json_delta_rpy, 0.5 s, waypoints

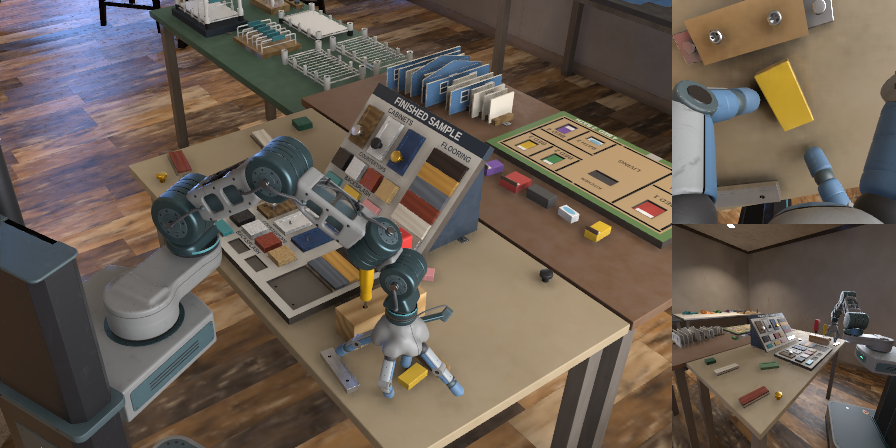R 274 -457 21, 0 0 -100, -99 -11 0, 67, tips 0 -43 158, 124 0 138, 0 43 157, -124 0 138. Base. Camera -672 -924 1137, 69 44 -58, 53 -85 -1

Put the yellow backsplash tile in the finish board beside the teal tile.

{"arm": {"position": {"x": -11.3, "y": -46.1, "z": 0.8}, "rotation": {"roll": -0.1, "pitch": 0.0, "yaw": 0.0}, "thumb": {"thumb_x": 0.0, "thumb_y": -0.1, "thumb_z": 0.0}, "index": {"index_x": 0.2, "index_y": 0.0, "index_z": -0.3}, "middle": {"middle_x": 0.0, "middle_y": 0.2, "middle_z": 0.8}, "ring": {"ring_x": -0.1, "ring_y": 0.0, "ring_z": -0.1}}, "base": {"forward": -0.3, "left": 0.0, "turn_left": 0.0}}
